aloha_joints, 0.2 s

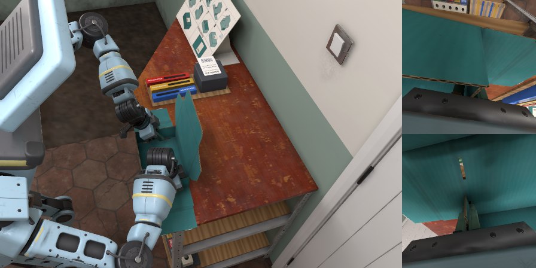R joints 82 27 -71 99 46 -91 66, 535 -115 17, 29 -2 -96, 3 100 -1, 2. L joints 114 28 -117 109 46 -65 92, 529 118 20, 51 1 -86, 9 99 6, 16. Torso joints 422. Base. Camera 337 -687 1120, 25 56 -79, 94 -32 8
[1.993, 0.494, -2.045, 1.909, 0.796, -1.143, 1.614, 0.15, 1.428, 0.472, -1.232, 1.729, 0.799, -1.582, 1.147, 0.02, 0.422, 0.000, 0.000, 0.000]

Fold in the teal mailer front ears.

[1.977, 0.490, -2.051, 1.911, 0.752, -1.147, 1.641, 0.00, 1.431, 0.452, -1.258, 1.696, 0.789, -1.596, 1.133, 0.00, 0.421, 0.000, 0.000, 0.000]
